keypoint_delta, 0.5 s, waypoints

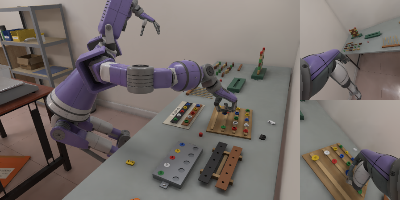R 306 496 857, 0 100 -1, 99 0 -11, 0, tips 18 38 106, 19 51 108, 7 44 69, -10 41 61. L -15 232 1539, 0 100 0, -99 0 -13, 96, tips 15 12 123, 21 -106 124, 4 -106 125, -13 -107 122. Camera 541, -3 43 90, 100 6 0

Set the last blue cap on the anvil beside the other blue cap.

R375496370492492439492492439t500502499i500498499m500500500r500500501 L500500500
